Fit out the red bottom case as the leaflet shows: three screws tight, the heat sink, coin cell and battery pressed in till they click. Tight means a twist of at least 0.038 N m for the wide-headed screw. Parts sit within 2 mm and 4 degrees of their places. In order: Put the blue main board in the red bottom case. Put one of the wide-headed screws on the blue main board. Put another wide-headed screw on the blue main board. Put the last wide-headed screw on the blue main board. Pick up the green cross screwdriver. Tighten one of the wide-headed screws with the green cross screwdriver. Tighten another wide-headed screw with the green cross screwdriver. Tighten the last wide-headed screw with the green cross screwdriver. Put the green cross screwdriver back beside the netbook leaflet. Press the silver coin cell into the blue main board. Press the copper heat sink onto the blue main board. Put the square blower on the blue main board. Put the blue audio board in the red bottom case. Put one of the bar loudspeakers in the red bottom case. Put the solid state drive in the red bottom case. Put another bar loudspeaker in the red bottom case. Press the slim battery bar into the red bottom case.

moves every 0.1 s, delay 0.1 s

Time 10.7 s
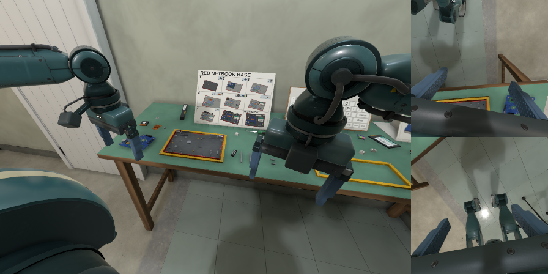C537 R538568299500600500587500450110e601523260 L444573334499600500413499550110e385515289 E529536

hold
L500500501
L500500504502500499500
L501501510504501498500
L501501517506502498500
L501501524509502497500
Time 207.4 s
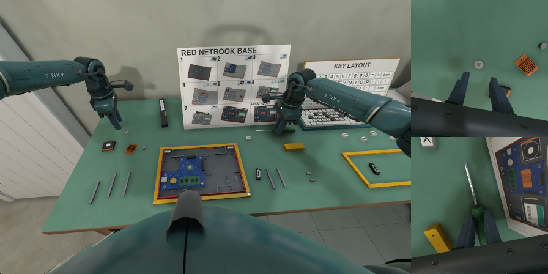C548 R574620364500600500502500600016e606556297 L416610364499600500527500404037e399531296 E495548

hold
hold
hold
R500500500500500500514
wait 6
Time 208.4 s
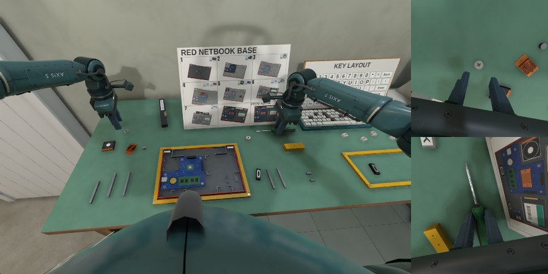C548 R574620364500600500502500600024e606556296 L416610364499600500527500404037e399531296 E495548

hold
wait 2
R500490500 L500500502
R500478499 L501500504
R501466497 L501500503500500499500
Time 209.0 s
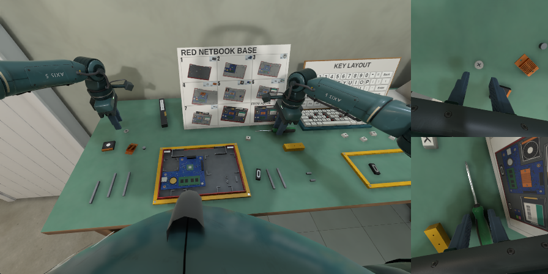C548 R574618364500600500502500600030e606555296 L416609365499600500527500404037e399531296 E495548

R503461491500498500509
R509464475500488500500
R514471459500477500500
R519478448500471500500
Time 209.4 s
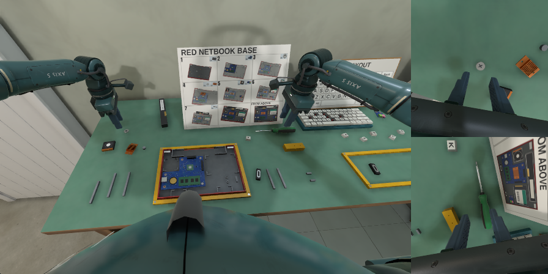C549 R576603359500600501495499600039e612549292 L416610365500600500528499404037e400532296 E495548

R520480443499470500500
R520482441499470499500
R520482442499470499500
R519483444499471500500
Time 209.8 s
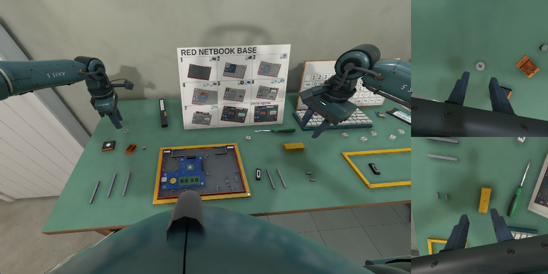C548 R584594335500600501454500589039e625544273 L416610366500600500527499404037e400532296 E495548

R517484449499473500500
R513488461499480500500
R509492474499487500500
R504497488499493500500
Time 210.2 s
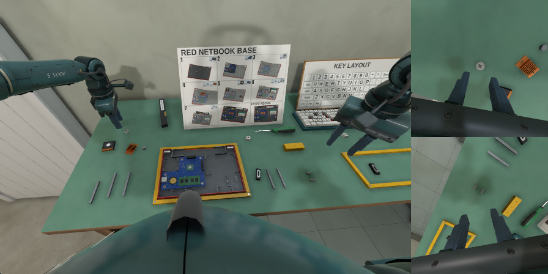C548 R590587314500600501424500565039e632539252 L416609366500600500527500404037e400532297 E495548

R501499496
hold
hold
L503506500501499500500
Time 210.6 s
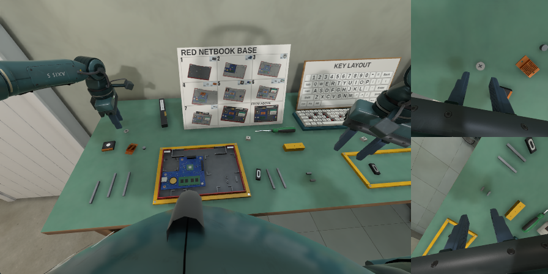C548 R591586311500600500420500561039e633538249 L416610365500600500527500404037e400532296 E495548

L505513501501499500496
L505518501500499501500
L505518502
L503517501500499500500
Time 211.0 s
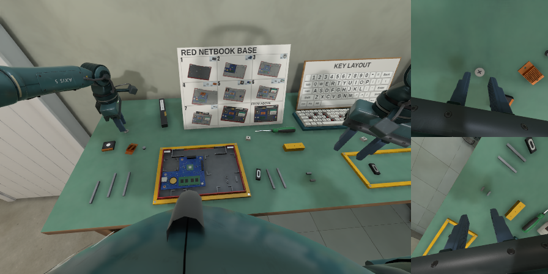C548 R591586311500600500420501561039e633538249 L418615366499600500529500404033e401534297 E495548

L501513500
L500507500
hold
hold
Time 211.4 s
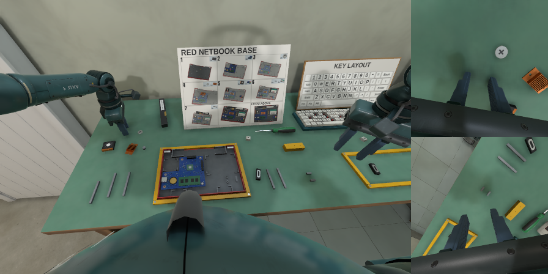C548 R591586311500600500420501561039e633538249 L418620366500600500530500404033e402538298 E495548

hold
L500498500
L500490500
L502479500
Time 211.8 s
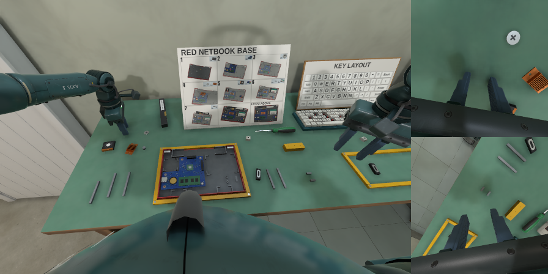C548 R591586311500600500420501561039e633538249 L418619366500600500529500404033e402537298 E495548

L511471499500501500500
L523470498500502500505
L539480496500503500500
L548494495499504500500
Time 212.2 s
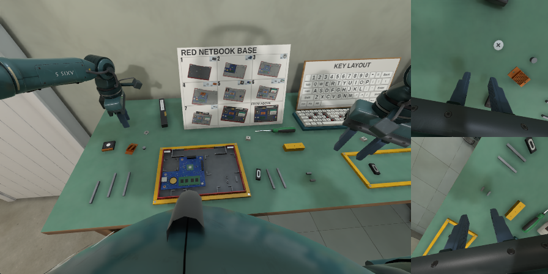C548 R592586311500600500420501561039e633538249 L425607366500600501528501404037e402531298 E495548

L539505496
L522510498500502499500
L508507499
R500500500
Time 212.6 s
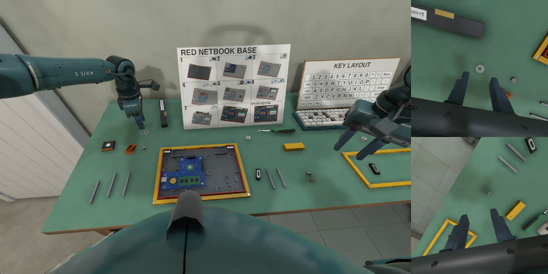C548 R591586311500600500420501561039e633538249 L439609364500600500524500403038e407530300 E495548

L501500500
hold
L500502500e503496501
L499507500e503500502
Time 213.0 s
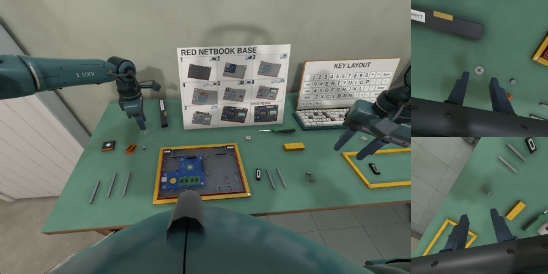C548 R592586311500600500420500561039e633538249 L439610364501600500524500403038e408531301 E495548

L500512501500499501495
L500517500
L500519500500499500500
L500517500
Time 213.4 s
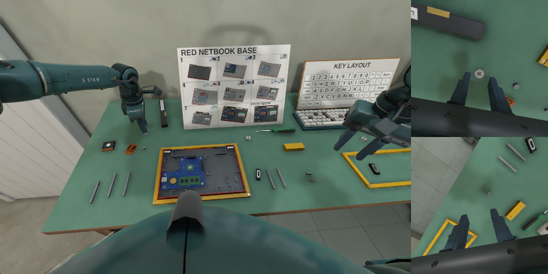C548 R592586311500600500421500561039e633538249 L439615364500600500525500403033e409532302 E495548

L500513500
L500507500
hold
hold
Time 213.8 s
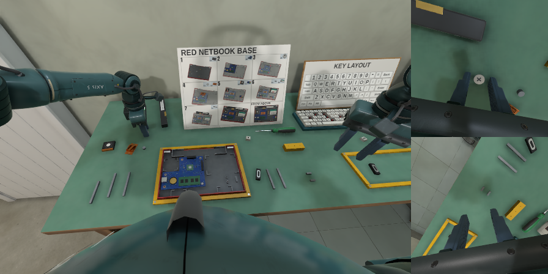C548 R592586311500600500421500561039e633538249 L439620364500600500525500403033e410536302 E495548

L500501500
L499502500
L498503499
hold
hold
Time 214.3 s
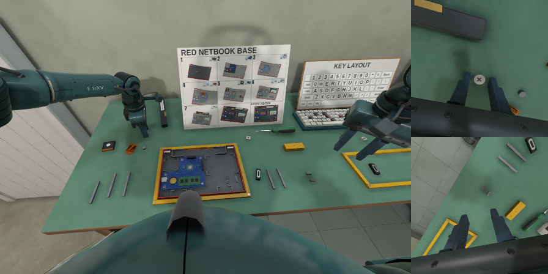C548 R592586311500600500421500561039e633538249 L439621364500600500525500403033e410536302 E495548

L500501500
L500502500500500500496
hold
L500501501500500500496
L499501501500500500496
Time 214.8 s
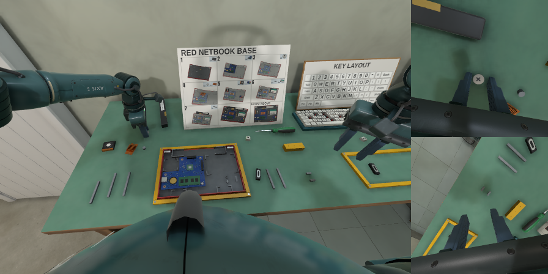C548 R592586311500600500420500561039e633538249 L439621364500600500525500403027e410536302 E495548

L500501501500500500496
L500501500500500500496
L500501500500500500496
L500501500500500500496
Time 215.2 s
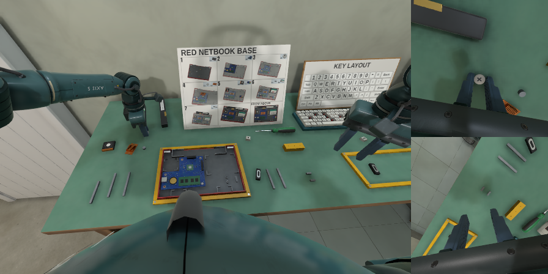C548 R592586311500600500420500561039e633538249 L439621364500600500525500403020e410536302 E495548

hold
L500501500500500500496
hold
L500501500500500500505
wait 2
L500491500
L501480499
L504470494
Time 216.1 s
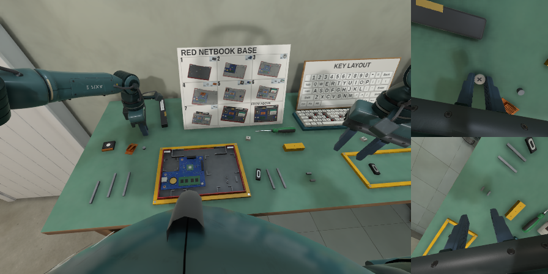C549 R592586311500600500420501561039e633538249 L439618364500600500525500403019e410536302 E495548

L510468485500501500500
L519478470500503500500
L528492457500505500500
L531499451500505500500
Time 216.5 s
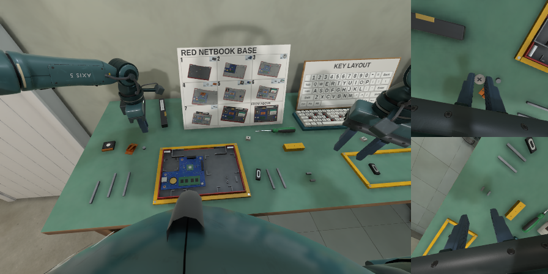C548 R592586311500600500420500561039e633538249 L445608354500600500522500403019e405527299 E495548

L532500449499505500500e496485494
L533500449499505500500e502484497
L534500449499505500500
L533501449500505500500
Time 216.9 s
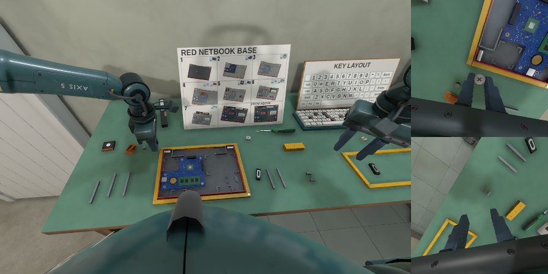C548 R592586311500600500421501561039e633538249 L459608332500600501515501401019e403520296 E495548

L532502451500505500500
L527506459499504499500
L520512469499503499500
L511517482
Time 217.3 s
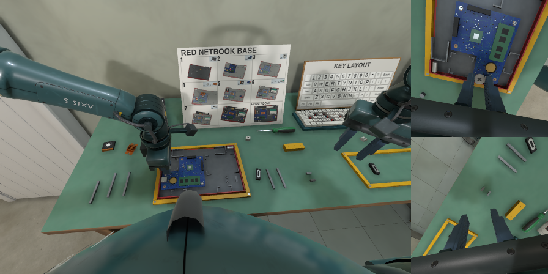C548 R592586311500600500420500561039e633538249 L471609313500600500508500400019e407517298 E495548

L504518493
L501512498e507505504
hold
hold
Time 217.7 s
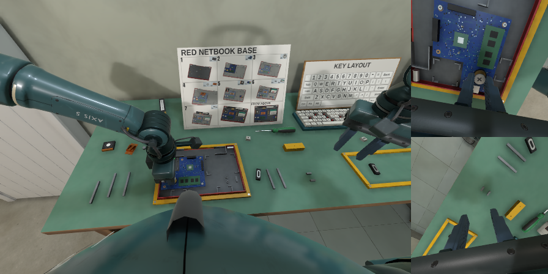C549 R592586311500600500420500561039e633538249 L473615309500600500508500400019e411520300 E495548

hold
L500504500
L500507500
L500506500
hold
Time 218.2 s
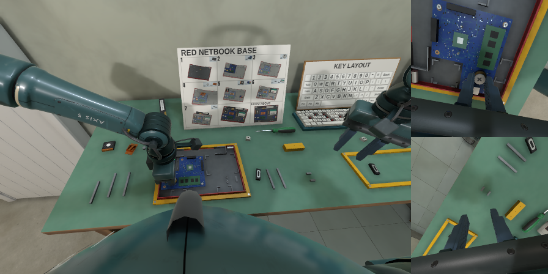C548 R592586311500600500420500561039e633538249 L473617310500600500507500400019e411521301 E495548

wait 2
L500500500
L500501499
L500502499500500501500
L500503500
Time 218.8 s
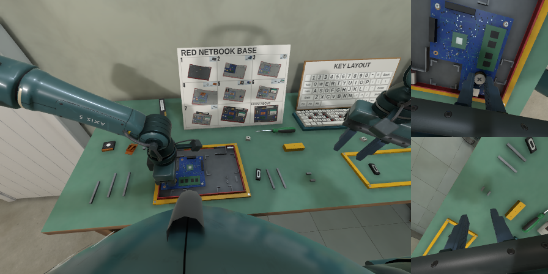C548 R592586311500600500421500561039e633538249 L473618309500600500507500400019e412521301 E495548

L500500500500500500500
hold
hold
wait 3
L500500500500500500510
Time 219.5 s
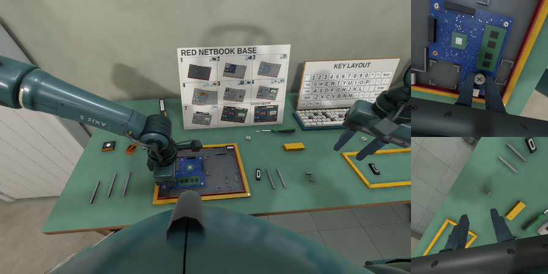C548 R592586311500600500420500561039e633538249 L473618309500600500507500400019e412521301 E495548

L500500500500500500505
hold
hold
hold
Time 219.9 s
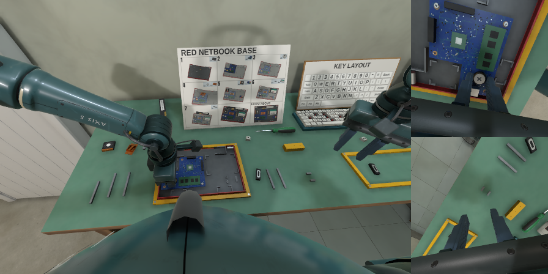C548 R592586311500600500420500561039e633538249 L473618309500600500507500400024e412521301 E495548

hold
L500497500
L500495500500500500476
L500496500
hold
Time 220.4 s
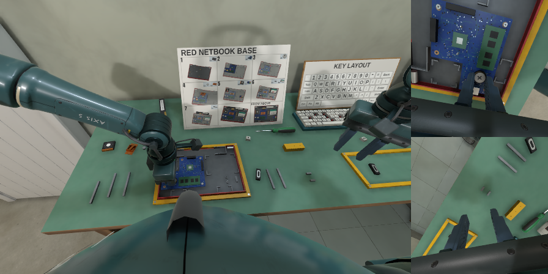C548 R592586311500600500420500561039e633538249 L473617309500600500507500400015e412521301 E495548

hold
hold
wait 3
L500501500
L500504500
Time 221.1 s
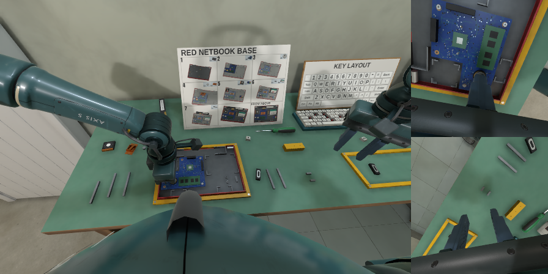C548 R592586311500600500420500561039e633538249 L473616309500600500507500400000e411521301 E495548

L500506500
L500507500
L500509500
L500510500
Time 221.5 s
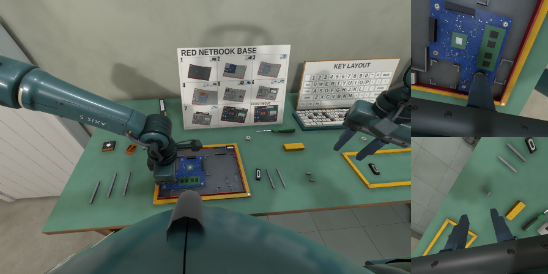C548 R592586311500600500420500561039e633538249 L473618310500600500507501400000e412521301 E495548

hold
hold
L500490500
L499478501
L496467504500498500500
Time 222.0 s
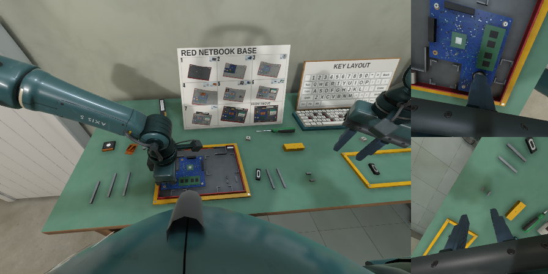C548 R592586311500600500420501561039e633538249 L473616309500600500507500400000e411521301 E495548

L489464507500494500540
L474474519500479500540
L459488530499464500540e474494482
L450497536499457500538
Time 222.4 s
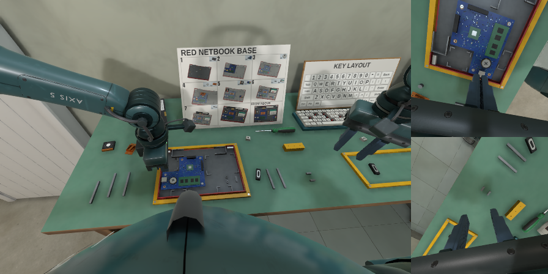C548 R592586311500600500421500561039e633538249 L467603314500600501522501402007e404514295 E495548

L448499538500457500500
L448500537500457501500e476515486
L450501536500458501500
L456505531500462501500
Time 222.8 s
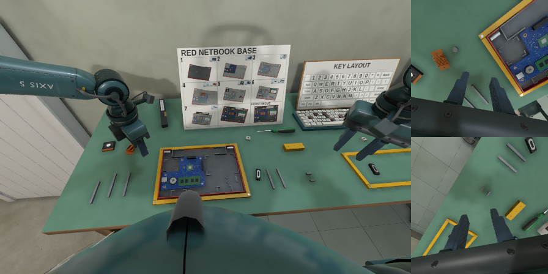C548 R592586311500600500420500561039e633538249 L446602330500600499576499435043e393517288 E495548

L465509525501470500500
L480515515501483500500e494518500
L491518506
L498513502500499501500
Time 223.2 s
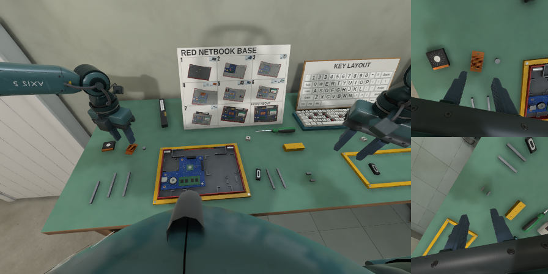C548 R592586311500600500421500561039e633538249 L431606340501600499597499474045e389523286 E495548

hold
hold
hold
L500507503501498500500
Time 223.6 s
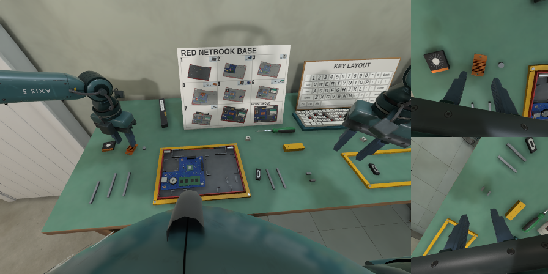C548 R592586311500600500420500561039e633538249 L431610341500600499597500475045e389525287 E495548

L499514505501496499500
L499518505
L500519504501498500500
L500518502
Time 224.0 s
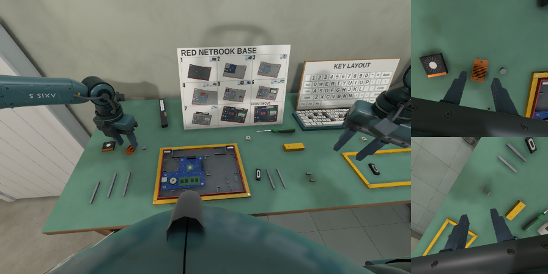C548 R592586311500600500420501561039e633538249 L430614342501600500598499479045e390528288 E495548

L500514501
L500508500
hold
hold
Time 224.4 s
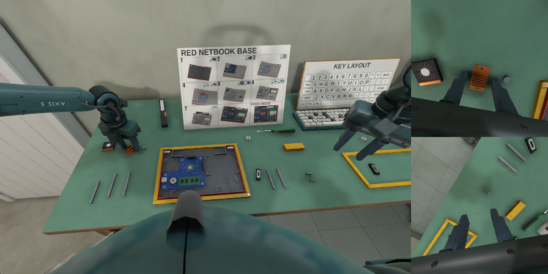C548 R592586311500600500420501561039e633538249 L430620343500600501598500480045e391531290 E495548

hold
L500500500500500500460
L500500500500500500460
L500500500500500500460
L500500500500500500466
